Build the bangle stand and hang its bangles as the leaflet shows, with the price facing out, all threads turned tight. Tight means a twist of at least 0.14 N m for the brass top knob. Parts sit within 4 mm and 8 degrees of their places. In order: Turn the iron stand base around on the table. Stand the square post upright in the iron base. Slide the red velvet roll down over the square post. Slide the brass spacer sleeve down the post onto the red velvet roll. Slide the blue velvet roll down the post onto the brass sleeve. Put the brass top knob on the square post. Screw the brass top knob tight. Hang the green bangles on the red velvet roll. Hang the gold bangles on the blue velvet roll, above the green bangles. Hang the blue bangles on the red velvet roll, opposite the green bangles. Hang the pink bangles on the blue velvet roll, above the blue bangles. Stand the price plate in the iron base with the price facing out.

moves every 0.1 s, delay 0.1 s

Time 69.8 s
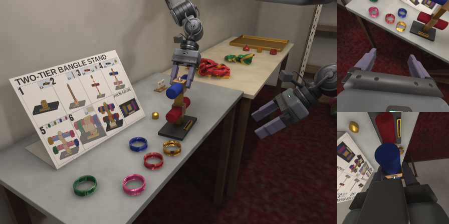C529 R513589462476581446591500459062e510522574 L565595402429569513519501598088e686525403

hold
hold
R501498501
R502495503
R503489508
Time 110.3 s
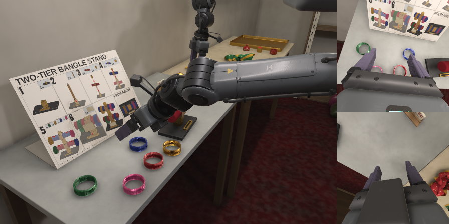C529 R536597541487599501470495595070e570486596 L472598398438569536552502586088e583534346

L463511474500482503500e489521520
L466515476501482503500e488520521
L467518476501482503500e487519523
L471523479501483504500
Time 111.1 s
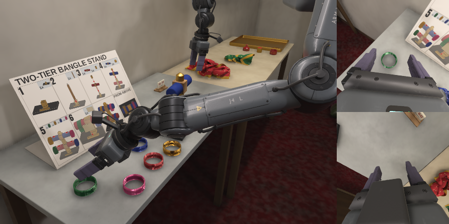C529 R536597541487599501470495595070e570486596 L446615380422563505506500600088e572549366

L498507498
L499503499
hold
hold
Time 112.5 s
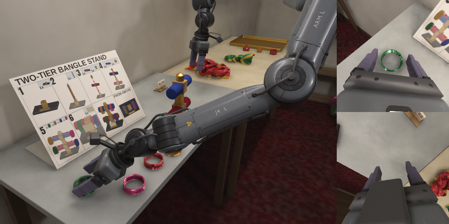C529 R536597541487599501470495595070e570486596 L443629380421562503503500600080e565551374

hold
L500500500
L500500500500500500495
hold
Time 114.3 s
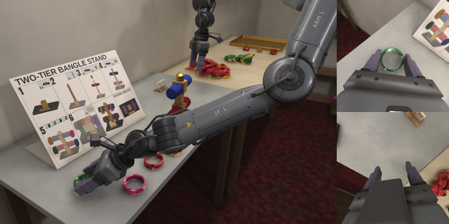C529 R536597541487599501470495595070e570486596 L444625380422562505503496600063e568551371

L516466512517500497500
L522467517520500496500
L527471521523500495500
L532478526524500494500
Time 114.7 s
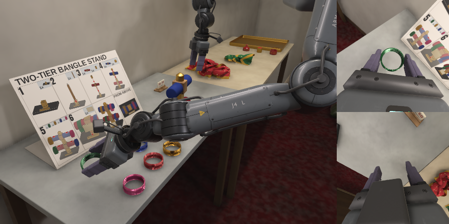C529 R536597541487599501470495595070e570486596 L452611386425562521502470595063e579549363

L535484528524500493500e525504496
L537490529524500491500e524506500
L538494531524501490500e522506502
L537498532523501489500
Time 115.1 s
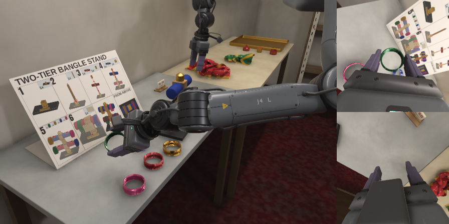C529 R536597541487599501470495595070e570486596 L468604399432559543495438578063e590551362

L537501532523501488500
L536503533522501487500
L535506534521501487500
L533508535520502486500
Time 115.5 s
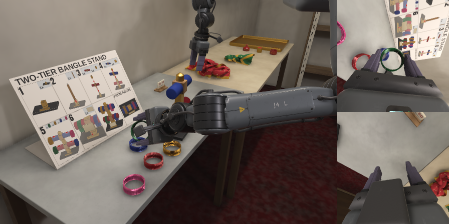C529 R536597541487599501470495595070e570486596 L484605413443553563482418554063e597554365

L531510535519503485500e504509514
L527512535518503485500
L522513536516503486500
L515511531512502488500
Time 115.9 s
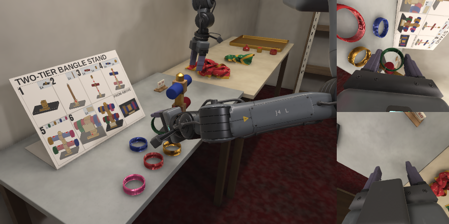C529 R536597541487599501470495595070e570486596 L497610429457544579464412529063e598558372

L508509524508502492500
L504506515504501496500
L501503506502500498500
L501502501
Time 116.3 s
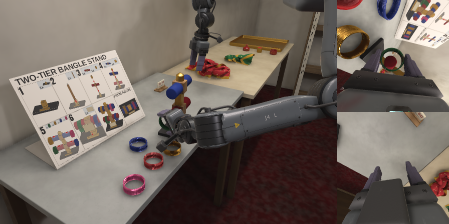C529 R536597541487599501470495595070e570486596 L501613438463539584454413520063e595560375

L500501500
hold
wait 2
L500500502
L501500504500501500500
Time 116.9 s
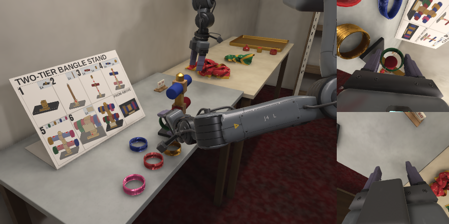C529 R536597541487599501470495595070e570486596 L501613438463539584454413520063e595560375

L503500510
L506500516500501500500
L509500520500501500500
L509500521
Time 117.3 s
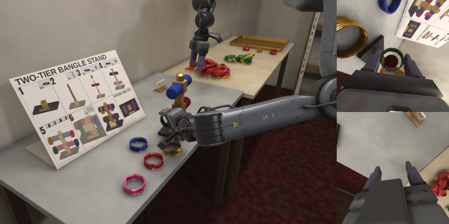C529 R536597541487599501470495595070e570486596 L503614444464539585455413521063e597561377

L508501517
L506501513e506504510
L503503507
L501504503
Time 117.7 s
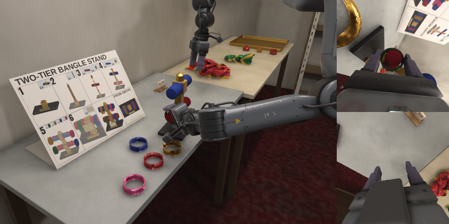C529 R536597541487599501470495595070e570486596 L506614451465539585455413521063e599562381

L500503500
hold
hold
hold
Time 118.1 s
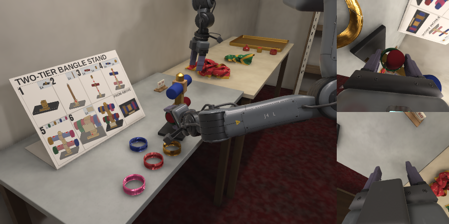C529 R536597541487599501470495595070e570486596 L506615451465539585455413521063e599562381

L500500500500500500512
hold
hold
hold
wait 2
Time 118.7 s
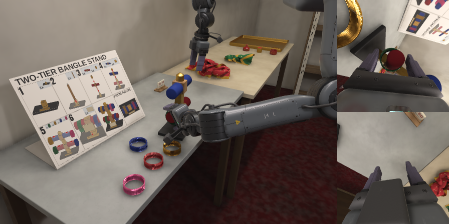C529 R536597541487599501470495595070e570486596 L506615451465539585455413521075e599562381

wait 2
L500500498
L502498495
L505495488
L507492481
L508488474499500501500
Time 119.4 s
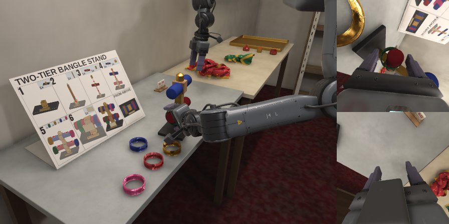C529 R536597541487599501470495595070e570486596 L507614447465539585455413521075e602561378

L508485470497500502500
L505487472494500505500
L501492478490499508500
L498496485485498511500
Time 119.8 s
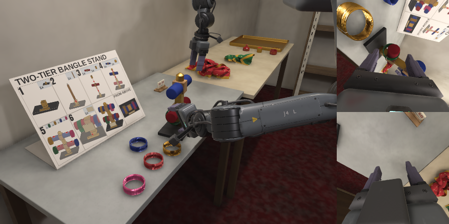C529 R536597541487599501470495595070e570486596 L510608435462543582460413528075e608557370

L497499489482498513500e519497499
L497501491481499513500e518498501
L498501492480500513503e516497500
L497502492479500512500
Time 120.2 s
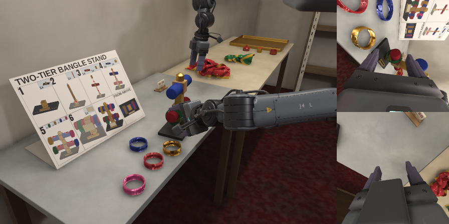C529 R536597541487599501470495595070e570486596 L509608430451556567476417551075e616555370

L497504492478500511505
L497506493478501510500
L498507495478502509500
L498507496477502508500
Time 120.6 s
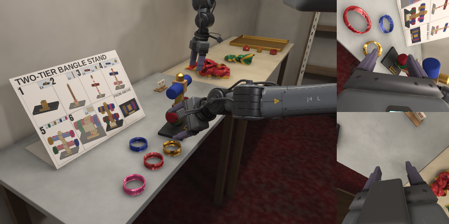C529 R536597541487599501470495595070e570486596 L507610426442566547489437577080e620554370

L497506496477502508504e507503510
L497506496477502507500
L498507497476502505500
L498508497477503504500
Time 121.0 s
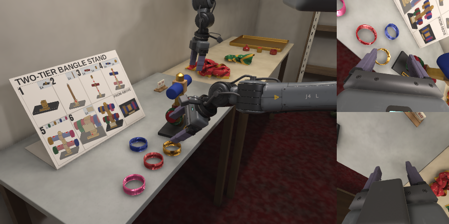C529 R536597541487599501470495595070e570486596 L506613425435572524498467594084e622556374

L498508497479503503504
L499509497483502502500
L499509499487501501500e485503498
L499507500492500500500e484501494
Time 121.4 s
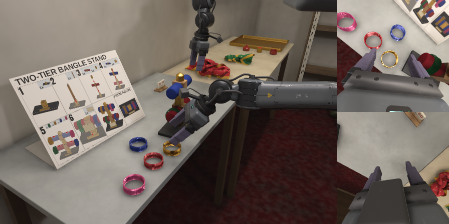C529 R536597541487599501470495595070e570486596 L506617424433574505503495600088e616557374

L498504499497500500500e489499494
Le495499496
hold
hold
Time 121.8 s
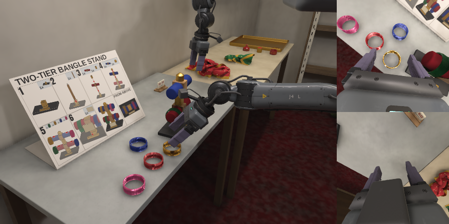C529 R536597541487599501470495595070e570486596 L506618424433575502503500600088e613557372

hold
hold
L499502500
L498506501500500500497
L497513501
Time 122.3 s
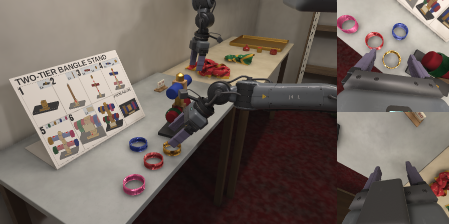C529 R536597541487599501470495595070e570486596 L505619424433575502503500600088e613558372

L496520501
L497522501500500501500
L498519501500500501495
L500513500
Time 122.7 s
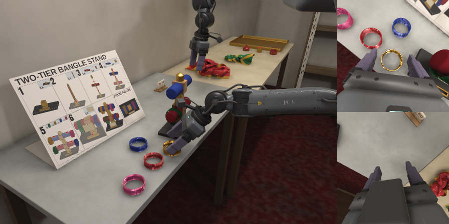C529 R536597541487599501470495595070e570486596 L504628424433574502503500600080e611559375

L500507500500500500495
L500503500
hold
hold
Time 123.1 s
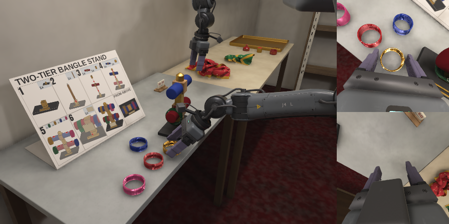C529 R536597541487599501470495595070e570486596 L504630424433574502503500600075e611560376

L500500500500500500495
hold
L500500500500500500495
hold
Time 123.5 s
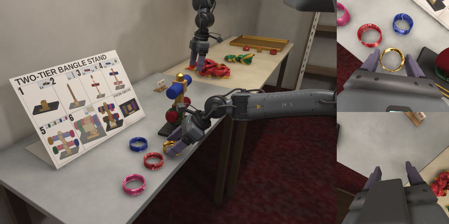C529 R536597541487599501470495595070e570486596 L504630424433574502503500600065e611560376

L500500500500500500495
hold
L500500500500500500495
hold
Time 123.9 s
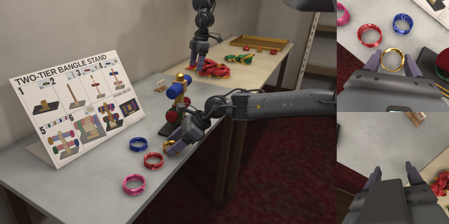C529 R536597541487599501470495595070e570486596 L504630424433574502503500600062e611560376

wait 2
L500498500
L500495500501500500500
L500489500503501500500e506497497
L499483501506501501500
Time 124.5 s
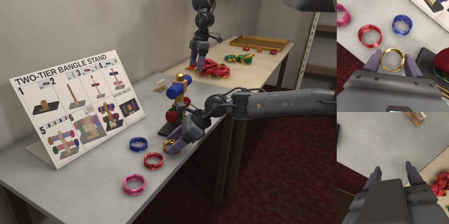C529 R536597541487599501470495595070e570486596 L504628424433574504504498600062e612559375

L499480502510501502500
L499479503514502503500
L500480503517503503500
L500482504518504502500
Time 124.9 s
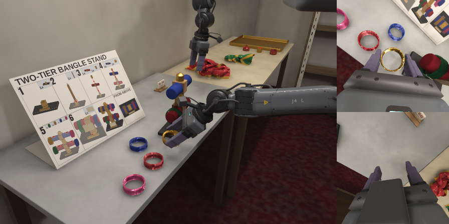C529 R536597541487599501470495595070e570486596 L504619426430569520506478597062e616555369

L500484504518504502500
L499484504518504501500
L499484504518504501500e501493490
L499484503518504501500e501494492
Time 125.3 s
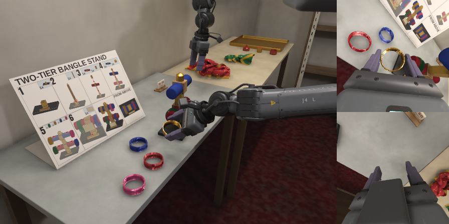C529 R536597541487599501470495595070e570486596 L503612427431559542513452587062e616551363

L500484503518505500500e498494491
L500484503518505499500
L500484503517505499500
L500484504517506499500
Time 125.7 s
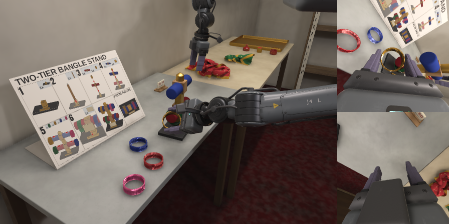C529 R536597541487599501470495595070e570486596 L503604429435545561518430570062e615548360

L500484503517506498500
L499483502517506497500
L499483503517507497500
L499483503517507497500
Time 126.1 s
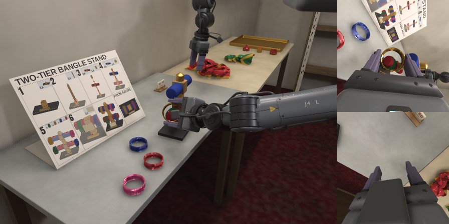C529 R536597541487599501470495595070e570486596 L503596430445526579520412544062e610548358

L499484503517508497500
L499484504516508497500
L497485505515508496500
L496488506515509496500
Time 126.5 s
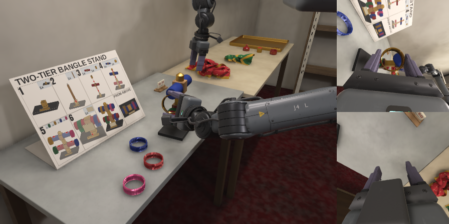C529 R536597541487599501470495595070e570486596 L503590432455511588519404521062e603548358

L495492509515510496500
L495496511514509496500
L495500512510507497500
L497502512507505497500
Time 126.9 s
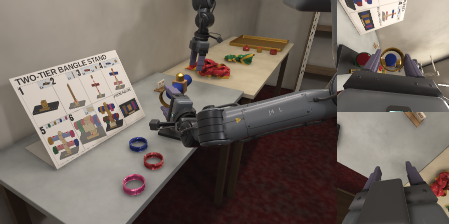C529 R536597541487599501470495595070e570486596 L501588437467494594515401499062e591550361

L498502508504503498500
L499502504
hold
L500500501500500500500
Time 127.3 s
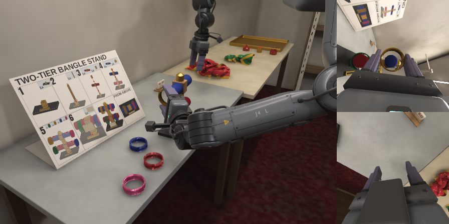C529 R536597541487599501470495595070e570486596 L500589439469491595513401495062e587551362

L500500501
hold
hold
L501500501
L502500504
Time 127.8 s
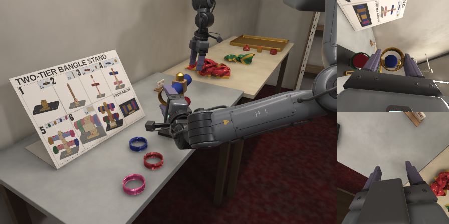C529 R536597541487599501470495595070e570486596 L500589439469491595513401495062e587551363

L505500510
L508501516501500500500
L509501519
L509500520
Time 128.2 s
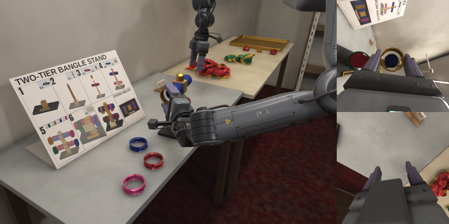C529 R536597541487599501470495595070e570486596 L503589444469490595513401494062e590553365

L508500517e509507509
L506502513
L503503507
L500503502
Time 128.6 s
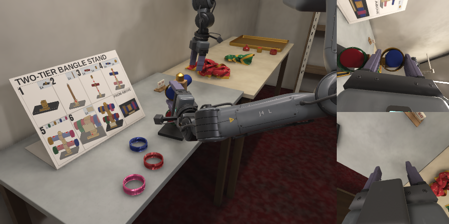C529 R536597541487599501470495595070e570486596 L506589451469490595513401494062e592555368

L500503500
L500502500
hold
hold
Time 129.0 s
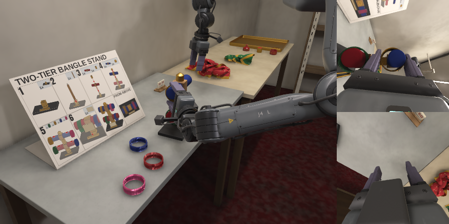C529 R536597541487599501470495595070e570486596 L506591452469490595513401494062e592556368

L500500500500500500512
hold
hold
hold
hold
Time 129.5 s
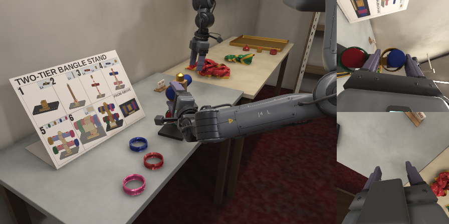C529 R536597541487599501470495595070e570486596 L506590452469490595513401494074e592556368

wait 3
L501500498
L501501495
L503501488
L505502480
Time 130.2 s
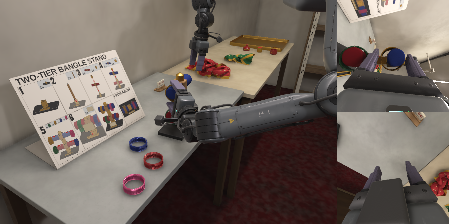C529 R536597541487599501470495595070e570486596 L506591450469490595513401494074e592555367

L505504473499499501500
L502506470498498501500
L494506474495496504500
L487507480492493507500
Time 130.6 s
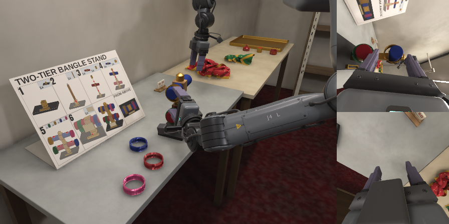C529 R536597541487599501470495595070e570486596 L507593438467492594515401497074e594551361

L484508488489491508500
L483509494486489510500
L483508497484488511500
L483508497483488511500
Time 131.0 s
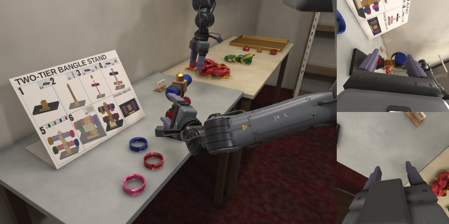C529 R536597541487599501470495595070e570486596 L500596433454504589528406519074e598551361

L483509497482489511500e512504506
L483509497481490510503
L484509498481490509500
L485509498480491509505
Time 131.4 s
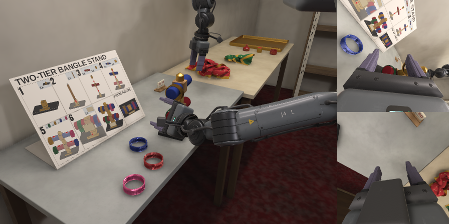C529 R536597541487599501470495595070e570486596 L492600432439519577537421549074e602552363

L486510498480492508500
L486510498479492507507
L486511498479493507500
L487511498478493506500
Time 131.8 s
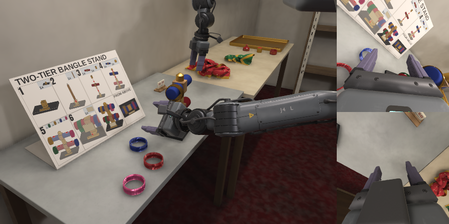C529 R536597541487599501470495595070e570486596 L486605431427533560538446575081e603554365

L488512497478494505500
L490514497478494504504e498508513
L491515497478495503500e497509515
L492515498480496502500
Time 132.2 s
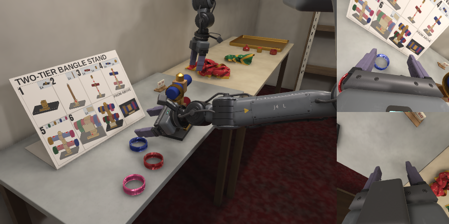C529 R536597541487599501470495595070e570486596 L481611429420544540533478592085e601557370

L494515498484497502500
L496513498489498501500
L498509499494498500500
L499505500497499500503
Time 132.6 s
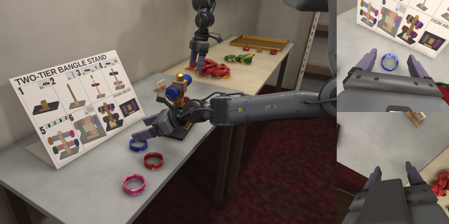C529 R536597541487599501470495595070e570486596 L478617429417550526530499596085e599559375

hold
hold
hold
hold
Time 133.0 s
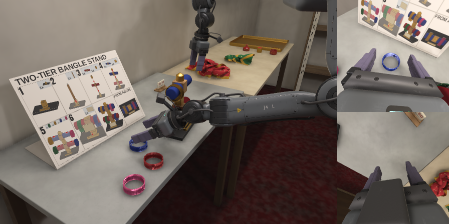C529 R536597541487599501470495595070e570486596 L478618429417550525529500596088e599560375

hold
L499503500
L497506500500500500497
L494512502
L493518503501500500500
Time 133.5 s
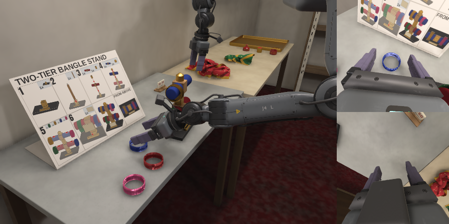C529 R536597541487599501470495595070e570486596 L477621429417550525529500596088e597560376

L495521502501500500495
L498521501500500500495
L500514500500500500495
L500507500500500500495
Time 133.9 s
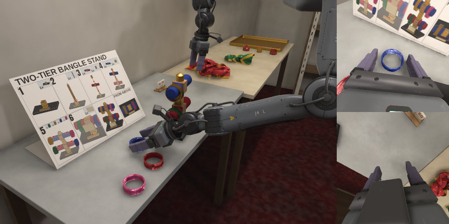C529 R536597541487599501470495595070e570486596 L476629430417550526529499596078e595562380

L500503499500500500496
L500501500
hold
L500500500500500500495
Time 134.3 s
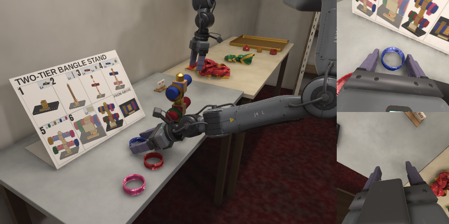C529 R536597541487599501470495595070e570486596 L476630430417550526529499596074e594562381

hold
L500499500500500500495
hold
L500500500500500500495
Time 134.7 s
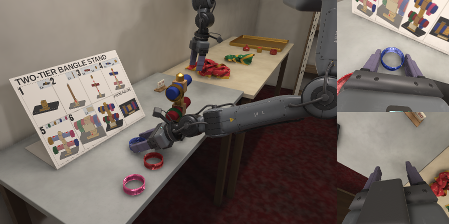C529 R536597541487599501470495595070e570486596 L476630430417550526529499596064e594562381

hold
L500500500500500500495
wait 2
L501499500
L503495499
L508487497502499500500e512498494
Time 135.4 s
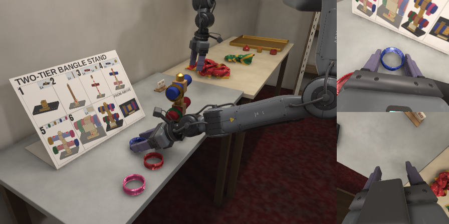C529 R536597541487599501470495595070e570486596 L476629430417550526529499596063e595562380

L514481496505499499500e519496488
L523475495509499499500e526492481
L530471494513499499500e532488478
L537472496515499498500
